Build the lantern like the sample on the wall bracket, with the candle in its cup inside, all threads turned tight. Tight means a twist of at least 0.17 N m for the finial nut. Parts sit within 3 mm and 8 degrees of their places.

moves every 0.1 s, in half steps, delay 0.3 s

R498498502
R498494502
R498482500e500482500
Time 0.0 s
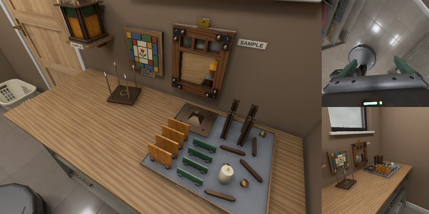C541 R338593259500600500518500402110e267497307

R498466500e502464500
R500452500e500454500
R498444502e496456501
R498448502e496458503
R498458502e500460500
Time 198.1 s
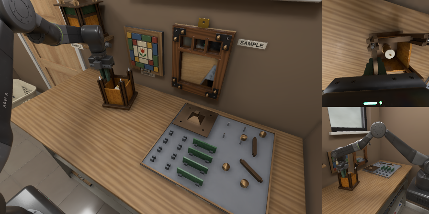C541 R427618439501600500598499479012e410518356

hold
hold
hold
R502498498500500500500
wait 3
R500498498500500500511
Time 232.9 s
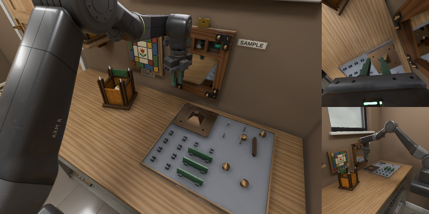C541 R519603400499600500584501555027e466511330

R598538431500544500500
R598536433500544498500
R598536433500544498500
R600536430500542500500
R600536430500538500500
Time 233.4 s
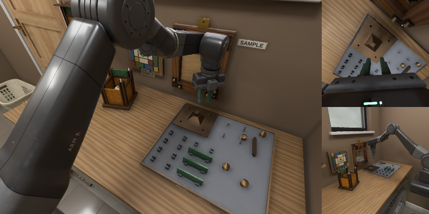C541 R546613382499600500599500515027e482516325

R598538431500536500500
R596538433500534498500
R597540435500532498500
R589542439500528498500
R571548449500520500500
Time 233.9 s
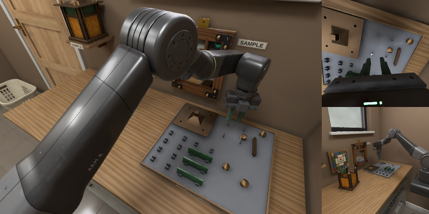C541 R571623365499600500598501481027e499527319

R550548463500510500500
R527538480
R509526492500500498500
R500512498
hold
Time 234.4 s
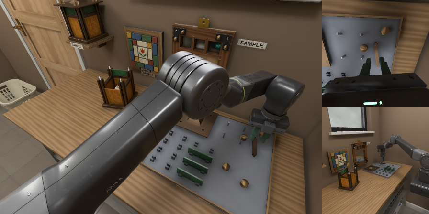C541 R593637350499600500592501460027e514544314

hold
hold
hold
R496498501
R495496503
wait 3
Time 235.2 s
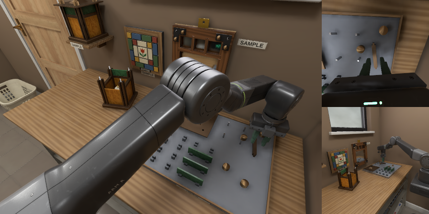C541 R594639350500600500592500460027e515547314

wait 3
R496514499
R496530499
R498536500
R498528500
R498518498
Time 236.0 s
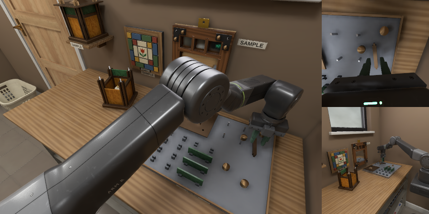C541 R593640350500600500592500460027e515547314

hold
hold
R498498500500502500473
hold
hold
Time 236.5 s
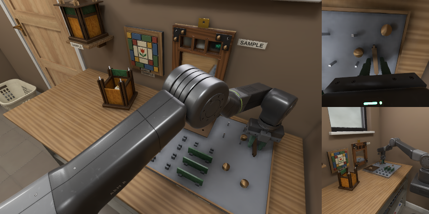C541 R593647350500600500592500460027e516551315

R496498499
hold
hold
hold
hold
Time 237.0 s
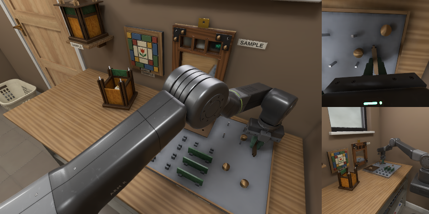C541 R593647350500600500591500459012e516551315

R496480499
R488460502500502498500
R460440516500510498500
R429432531500518500500
R401436545500522500500
R386450550500524500500
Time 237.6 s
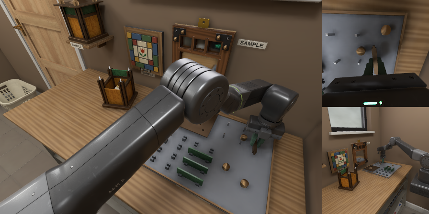C541 R592642351500600500591500458012e515548314

R380462553500526500500
R380464553500528500500
R378464554500530500500
R378462554500532498500
R378462554502534498500
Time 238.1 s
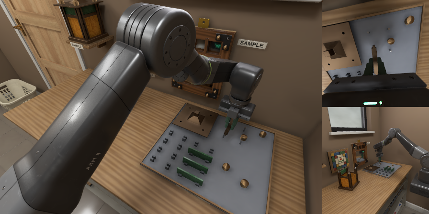C541 R564628364501600500579499439012e498525319

R378464554502534500500
R380464553500534500500
R381464555500536500500
R381464555502536500500
R380464553502536500500
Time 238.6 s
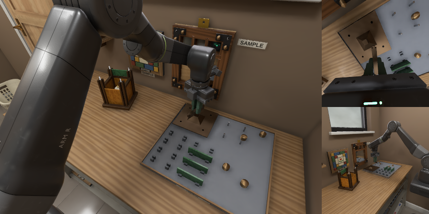C541 R535620377503600500560498420012e477510323

R380464553502534500500
R380464553502534500500
R380464553502534500500
R382464553502534500500
R382464553500532500500
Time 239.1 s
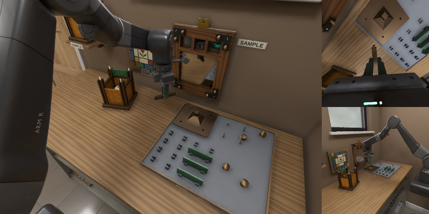C541 R500610393504600500528499404012e458503326

R382462553502530500500
R380464553502528500500
R382464553502526500500
R384468553502524500500
R388476550502522500500
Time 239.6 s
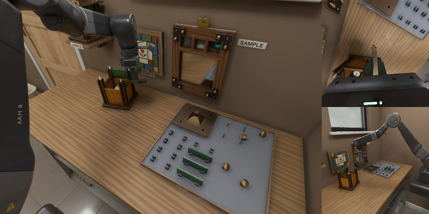C541 R468600408505600499499500400012e441502328

R406498540502516500500
R432518528500508502500
R466528513
R490528502
R502514498
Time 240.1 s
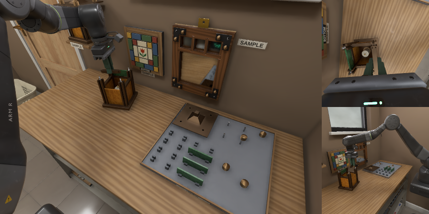C541 R439596421506600499480500402012e426506334

R502504498
hold
hold
hold
hold
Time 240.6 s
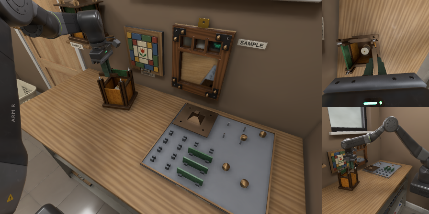C541 R436601423505600499480500402012e424510336

R503498495
R505498495
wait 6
R503508495
R503516495502502500500
R503522495
R501518496
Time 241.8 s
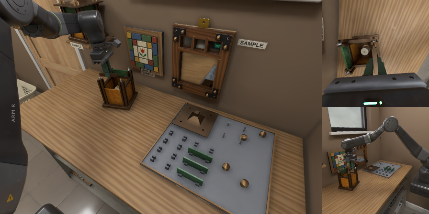C541 R437601422505600499480500402012e425510336

R502514498
R500510498
R500506498
R497502496
R500504498
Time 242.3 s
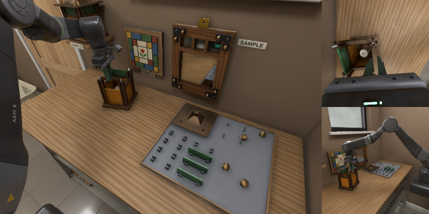C541 R437606422505600500479501402012e425511337

R500508498
hold
hold
hold
R502508498501500504500
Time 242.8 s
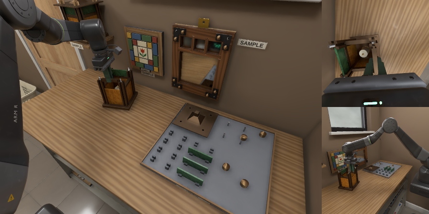C541 R437608422505600500479501402012e424512338

R502520498502500508500
R504532497502500508500
R502538498
R500536498
R499528496
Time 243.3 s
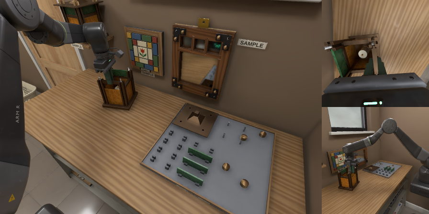C541 R437612422502600500479501402012e425512339

R501516496
R502510498
hold
hold
R499500496500500500500
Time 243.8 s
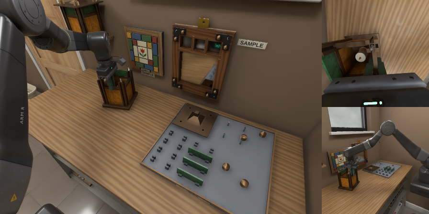C541 R437620422501600501479501402012e426516341

hold
R502500498500500500511
R502500498
hold
hold
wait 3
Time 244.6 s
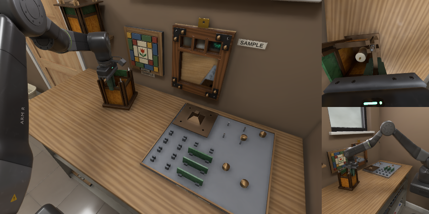C541 R437620422500600501479501402017e426516341

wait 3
R500482498
R501460496500500500497
R506428491
R517408482500504500500
R543412462500506500500
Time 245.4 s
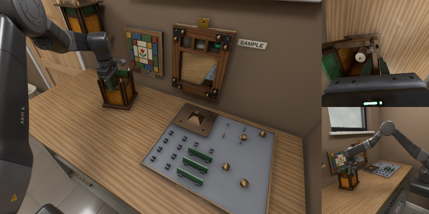C541 R437619422500600501479501402023e426516341

R569434441500508500500
R589466424500510500500
R595494417500512500500
R597516415500512500500
R597526417500510500500
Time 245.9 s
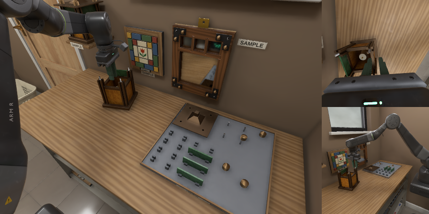C541 R444601417500600501476501403020e430503331

R597530417498510500500
R597532417498510500500
R597532417500510498500
R595532417500510498500
R595532417500510500500
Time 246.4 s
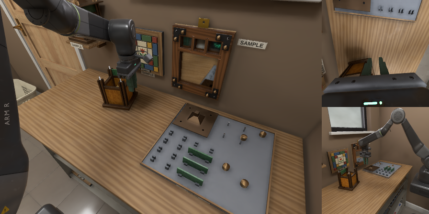C541 R469603395500600501466501406020e443495320

R595534417500508500500
R595534417500508498500
R595532417500508498500
R595532417500508500500
R593534417498508500500
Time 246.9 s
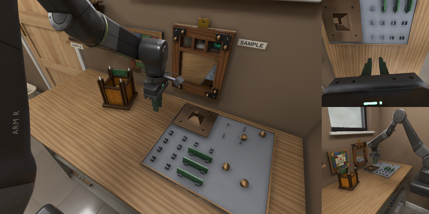C541 R498613371500600501457501410020e456493314

R592536422498508498500
R587538425500506498500
R571544438500504498500
R552546455
R528540476
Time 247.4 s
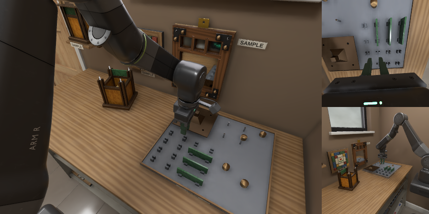C541 R523622350500600500451500413020e473497310

R510528488
R499514496
hold
hold
hold
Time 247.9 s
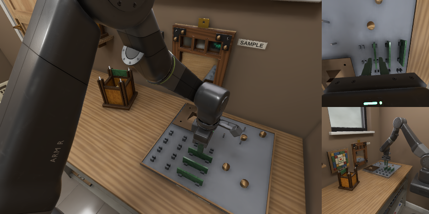C541 R536633340500600500449500414020e484503309

hold
hold
R496498501
hold
hold
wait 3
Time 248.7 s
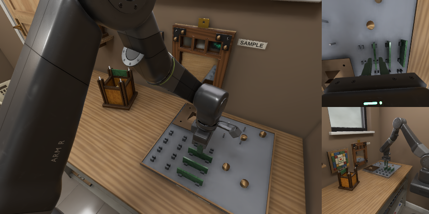C541 R535634340500600500449500414020e484503310

hold
R498508500
R498520500
R498534500
R498540500
R498532500
R500520500
R500510498
R498504498
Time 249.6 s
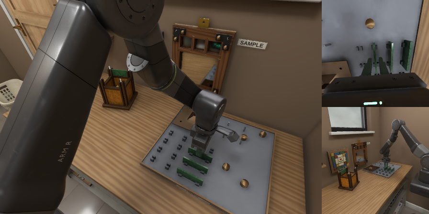C541 R535639340500600500449500414020e486507312

hold
hold
R500500498500502500480
hold
R498498498
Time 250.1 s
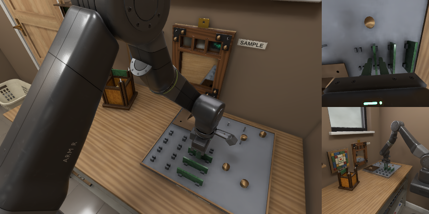C541 R535644340500600500449500414020e488509314

hold
hold
hold
hold
hold
